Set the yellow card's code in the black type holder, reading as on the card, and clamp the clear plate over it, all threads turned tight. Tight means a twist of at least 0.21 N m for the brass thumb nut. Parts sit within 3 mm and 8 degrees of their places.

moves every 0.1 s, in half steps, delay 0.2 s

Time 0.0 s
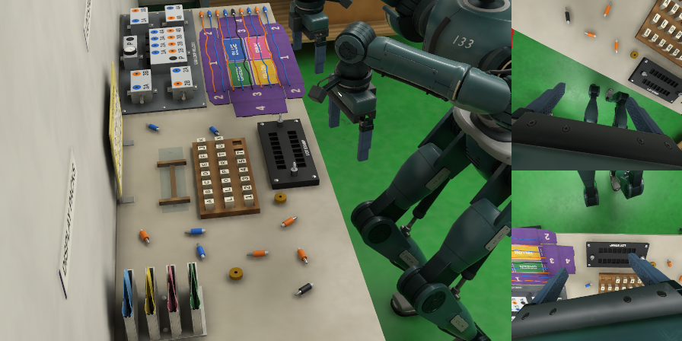C538 R529713630500600500537500407110e534669704 L541708543499600500464500593110e608666509

hold
B504502499
B515506495
B530512491
B543517488
B550520486
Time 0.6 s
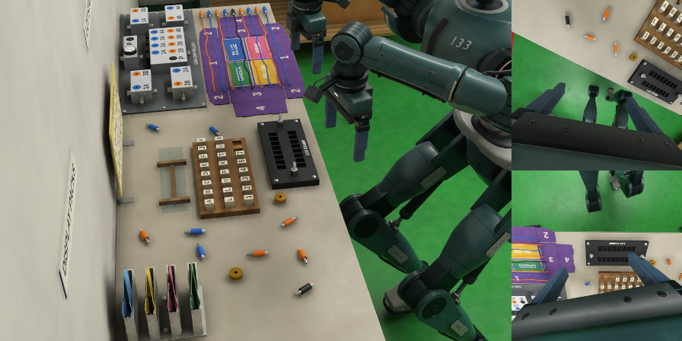C538 R525713627500600500535500406110e530669701 L535708540499600500465500594110e602666505

B551520485
B546518486
B537515489
B525510493
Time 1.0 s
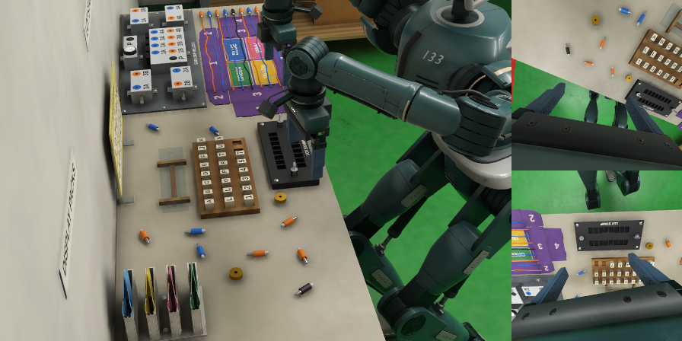C538 R505713615501600500531500405110e517669690 L512709527499600500469500595110e580666490

hold
hold
hold
hold
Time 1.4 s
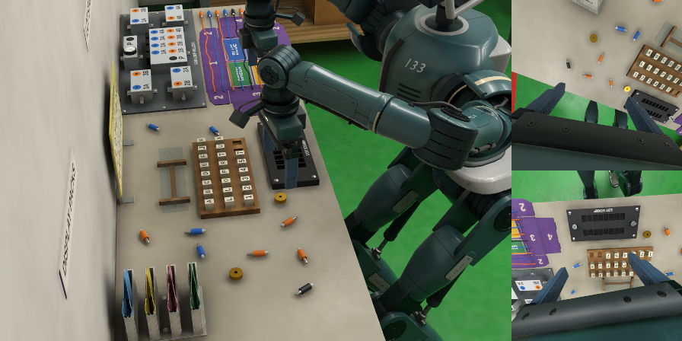C538 R502713613501600500530500405110e512669686 L508709525499600500470500595110e573666486

hold
hold
hold
R499504493500506500460 L506500501
R497510483500514500460 L512500503
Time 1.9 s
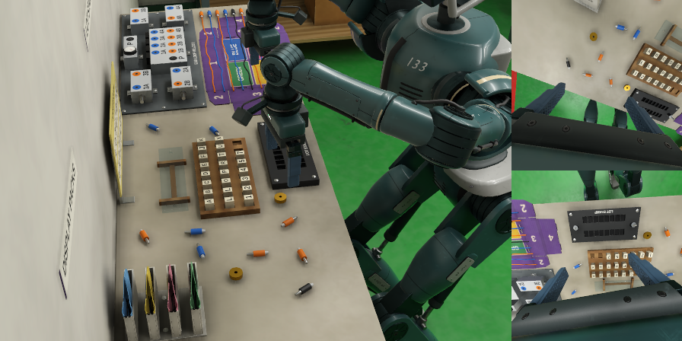C538 R502713613500600500530500405110e513669687 L508708525499600500470500595110e573666487

R495518473500524500460 L515500505
R494522466500530500460 L515500505
R492524461500534500460 L515500505
R491524458500536500460 L515500505
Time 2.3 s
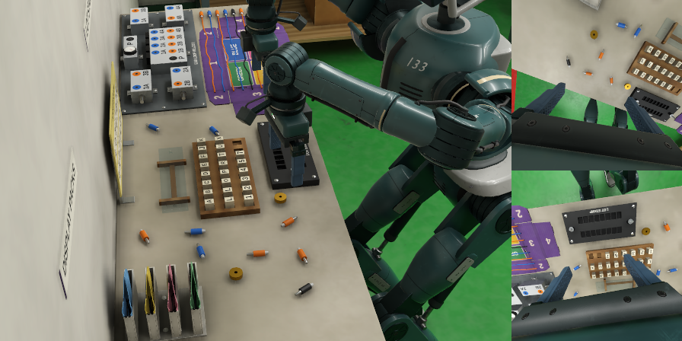C538 R502716609501600500517500401086e510669682 L511708526499600500470500595110e575666485

R491526458500536500460 L515500505
R491526458499536502500e492494463 L513500504
R492526461499538502500e492494461 L515500505
R493524459500538500500e492496461 L516500503
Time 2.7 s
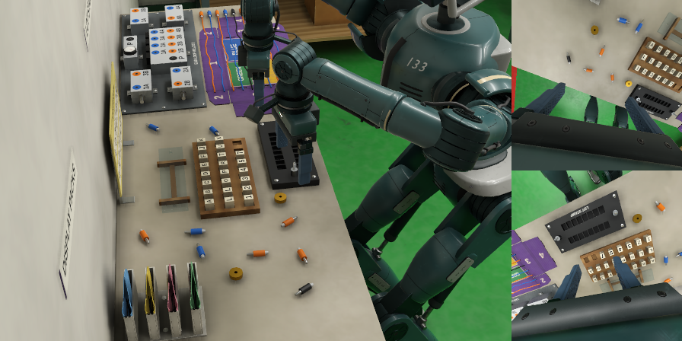C538 R500721599501600501490501400050e508668673 L514708527499600500470500595110e576666484

R491526458500536500500 L516500503
R491526458499536502500 L515500505
R493526459499536502500 L515500505
R493526459498536499500 L515500505
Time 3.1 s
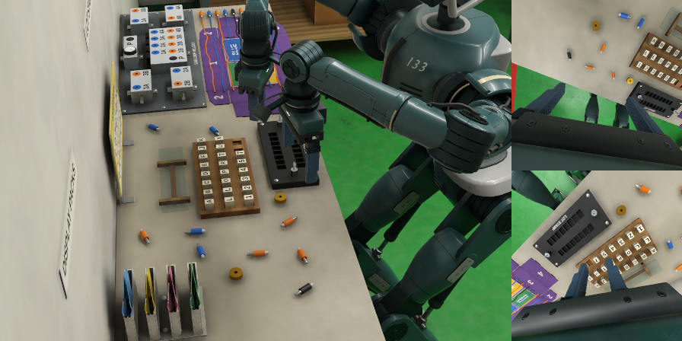C538 R498727590500600501463501407032e506668664 L517708528499600500470500595110e578666483

R493526459498536499500 L513500504
R491526458500536500500 L513500504
R493526459500536500500 L515500505
R493526459499538502500 L516500503
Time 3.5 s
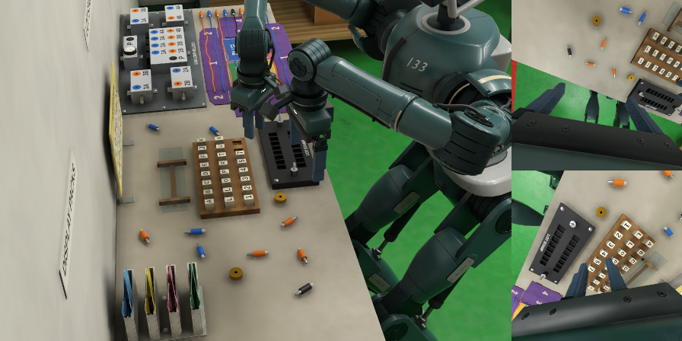C538 R497733581501600500439501421032e505669654 L520708529499600500470500595110e580666482

R491524458499538502500 L515500505
R491526458500536500500e503504453 L515500505
R493526459500536500500 L513500504
R493524459499536502500 L513500504
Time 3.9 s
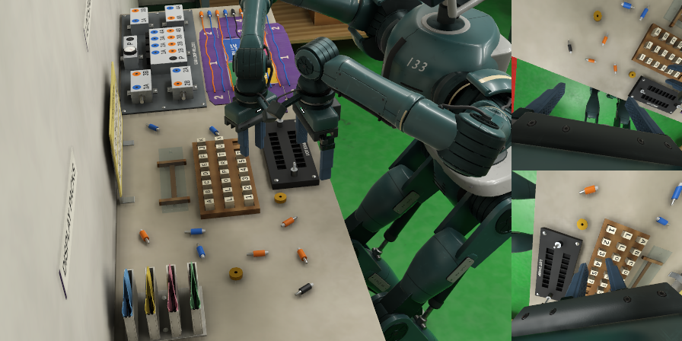C538 R495738572500600501419501442032e505671644 L524708530499600500470500595110e582666481

R491526458499536502500 L515500505
R492526461500536500500 L515500505
R493528468500532500500 L515500505
R496528476499528502500 L515500505e512494499
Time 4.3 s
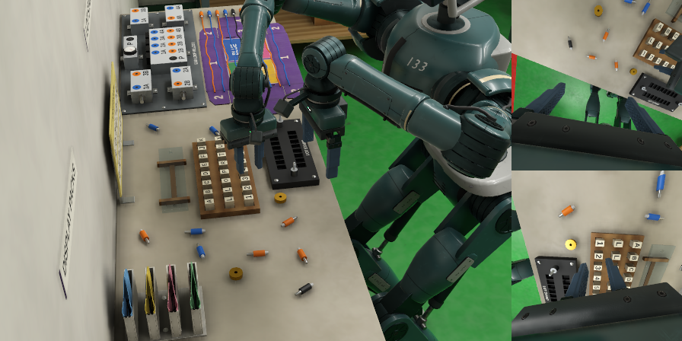C538 R494744563500600501406501466032e506674634 L527708531499600500470500595110e583666481

R497524488499522502500 L513500504
R500518496498514499500 L514500503
R500516500498508499500 L514500503
R500512500500502500500 L512500503
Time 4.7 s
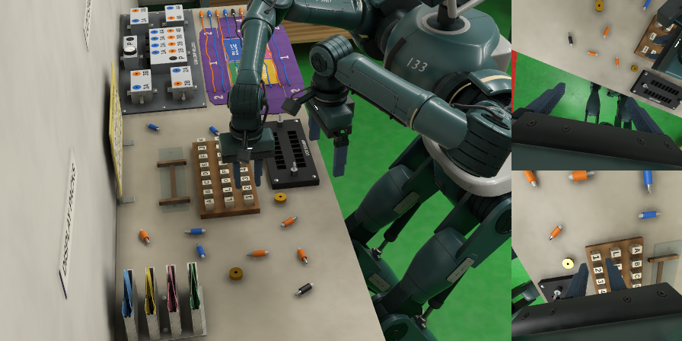C538 R493749559500600501401500485032e506677630 L530708532499600500470500595110e585666480

R500506500
L502500501
R500502500
hold
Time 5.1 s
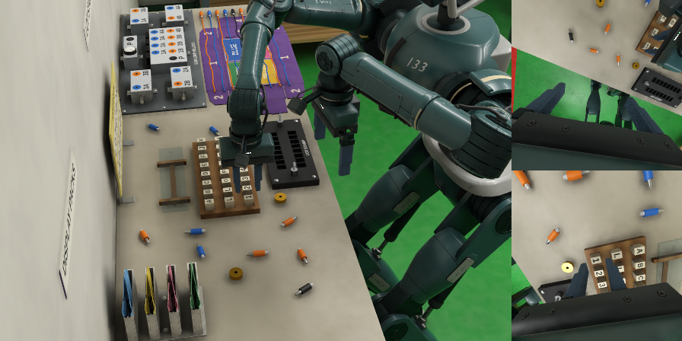C538 R493752559500600501401500487032e506678630 L532708533499600500470500595110e586666480

hold
hold
R502512501
R504526500
R504534500
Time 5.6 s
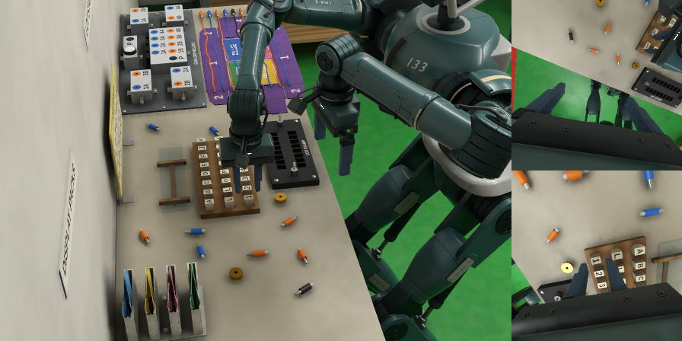C538 R493752559500600500401500487032e506678630 L532708533499600500470500595110e586666480

R503530499500502500500
R500522500
R498514499
hold
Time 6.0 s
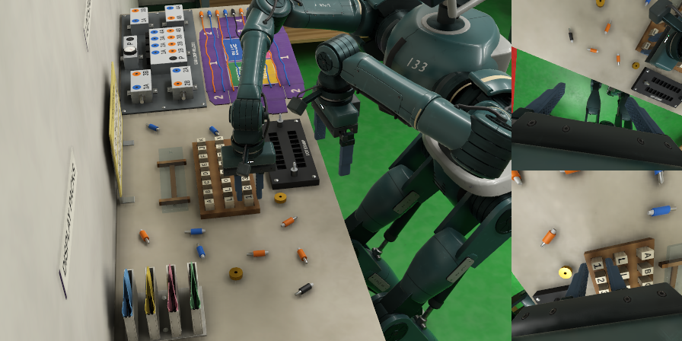C538 R494759559501600501401501488032e505681629 L532708533499600500470500595110e586666480

R500502500
hold
hold
R500500500500500500468
hold
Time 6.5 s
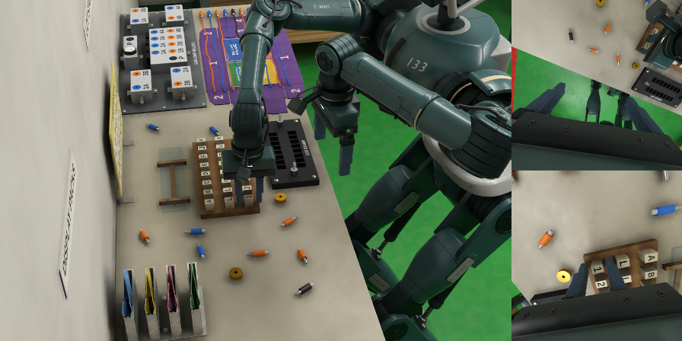C538 R494760559500600501401500488032e505682629 L532708533499600500470500595110e586666480

hold
hold
hold
hold
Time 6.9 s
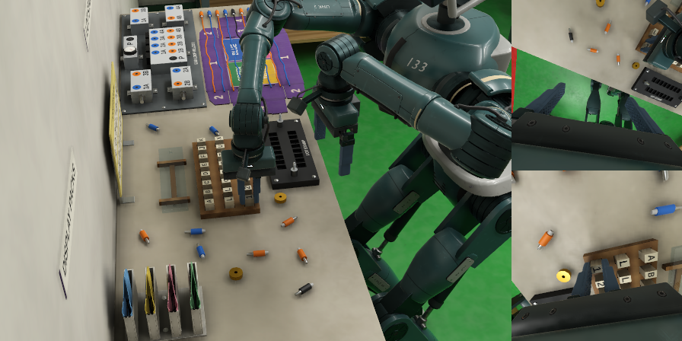C538 R494760559500600501401500488019e505682629 L532708533499600500470500595110e586666480

R500498500
R500482500
R501460503
R507438517
R515430534e504448542
R527448564e501448567
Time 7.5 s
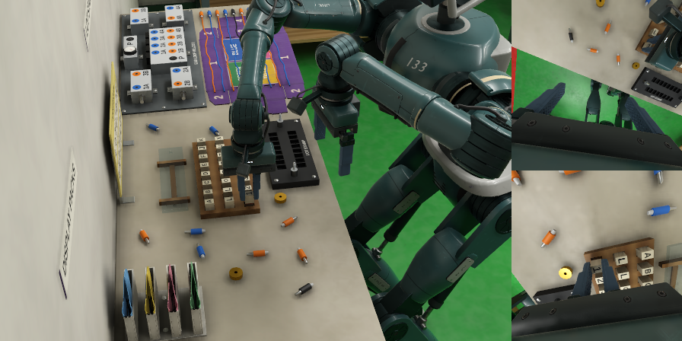C538 R494754559500600501401500488019e506677632 L532708533499600500470500595110e586666480

R537476589501500498500e497460588
R541494602
R543498603
R545500604
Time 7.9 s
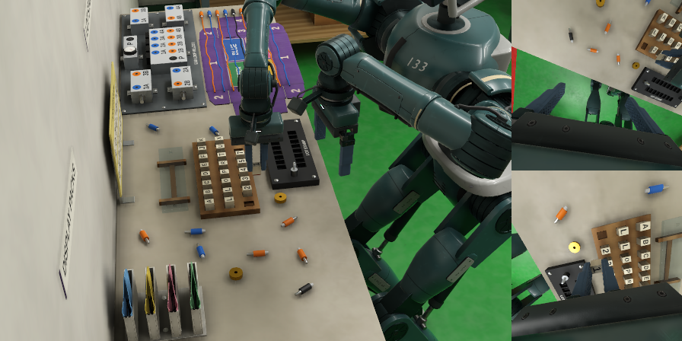C538 R500745575500600500401500488019e506668649 L532708533499600500470500595110e586666480

R545500604
R543500603
R543500603e530494599
R543502603e537500602
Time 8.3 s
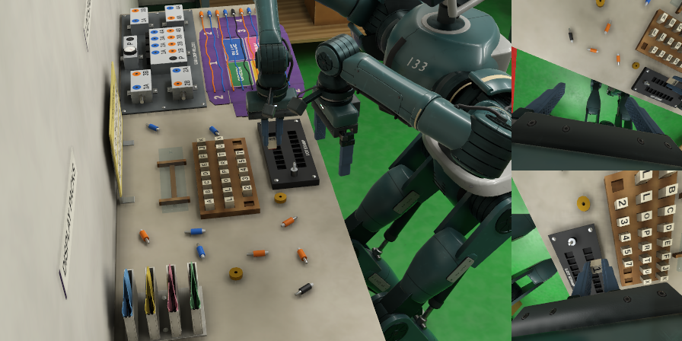C538 R509744597500600500401500488019e508665671 L532708533499600500470500595110e586666480

R542506601e539512599
R532524580e528522576
R522544555e513528546
R511550528e498524517
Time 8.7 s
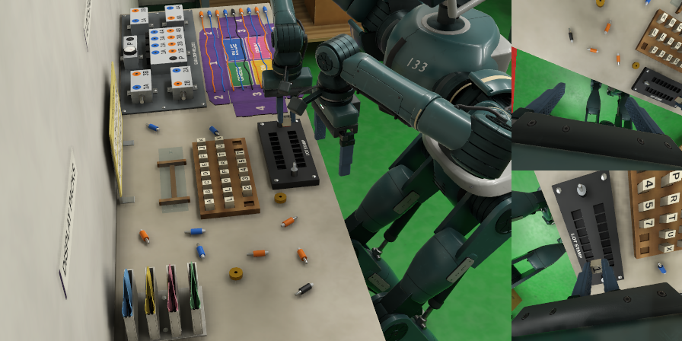C538 R518745619500600500401500488019e516668692 L532708533499600500470500595110e586666480

R503542508
R500528500
R500516500e493518501
Re495522506
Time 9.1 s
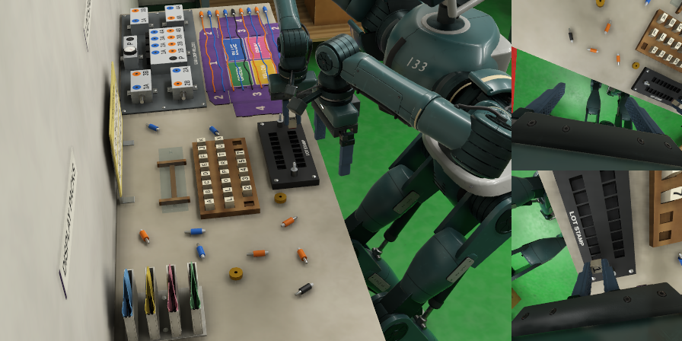C538 R520755624501600501401501488019e515672693 L532708533499600500470500595110e586666480

R500502500
hold
hold
hold
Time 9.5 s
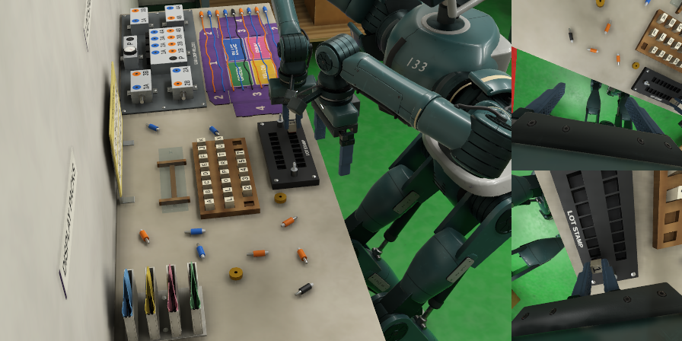C538 R520756624501600501401501488019e514675694 L532708533499600500470500595110e586666480

R499502502
R499504502
R499508502
R499510502
R500512500
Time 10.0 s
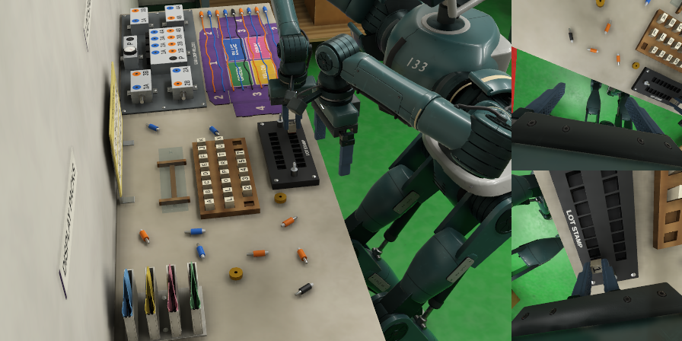C538 R520757624501600501401501488019e514675694 L532708533499600500470500595110e586666480

R500512500
R500510500
R500506500
hold
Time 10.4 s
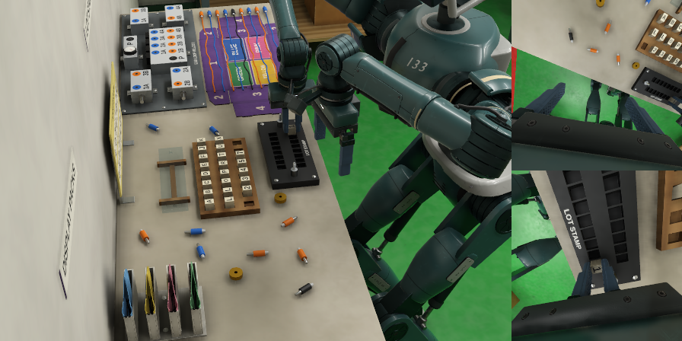C538 R520760624501600501401501488019e513676693 L532708533499600500470500595110e586666480

hold
R500502500500498500513
hold
R500500500500500500500
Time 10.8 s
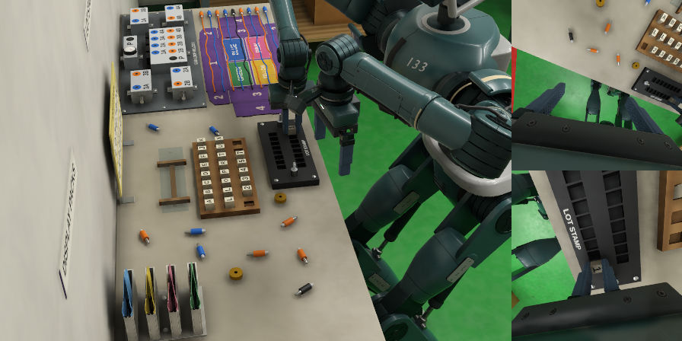C538 R520760624501600501401501488024e513676693 L532708533499600500470500595110e586666480

hold
R500490500
R500472500
R494456490
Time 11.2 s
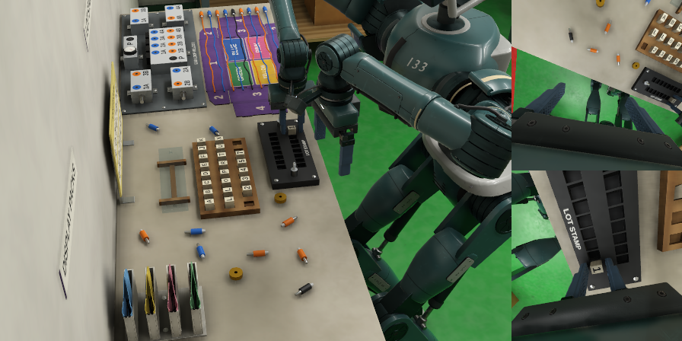C538 R520759624501600501401501488032e513676693 L532708533499600500470500595110e586666480

R482446469
R469454445
R456476425
R450494416
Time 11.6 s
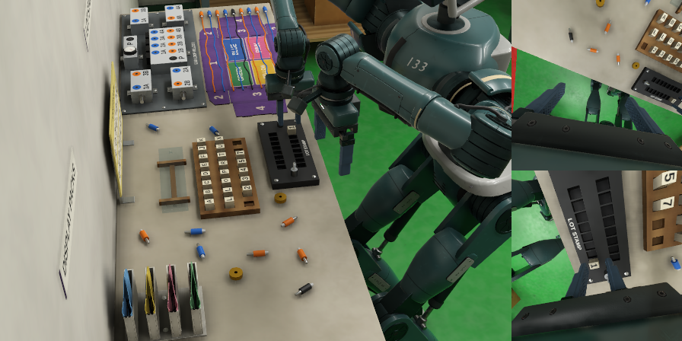C538 R516749618500600501401501487032e513671689 L532708533499600500470500595110e586666480

R447502412e469496414
R447502412e475498414
R449500413
R447500412
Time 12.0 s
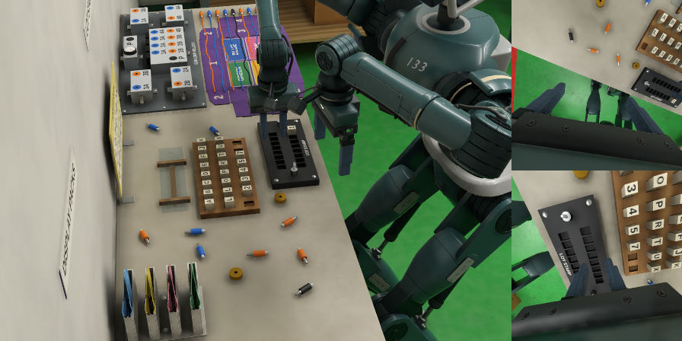C538 R505748599501600501401501488032e506670670 L532708533499600500470500595110e586666480

R446500414
R452512421
R463534440
R475546461
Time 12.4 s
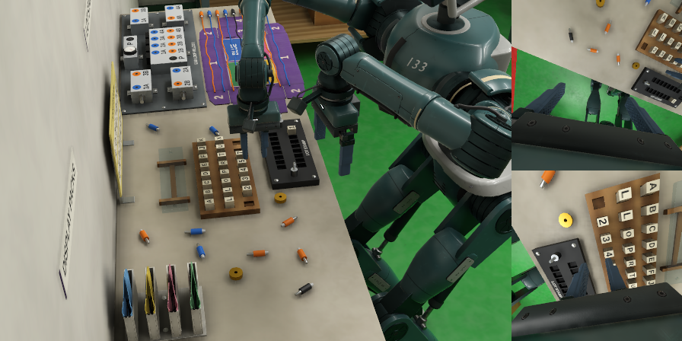C538 R495749580501600501401501488032e503674652 L532708533499600500470500595110e586666480

R488546483
R497536496
R499522502
R499512502
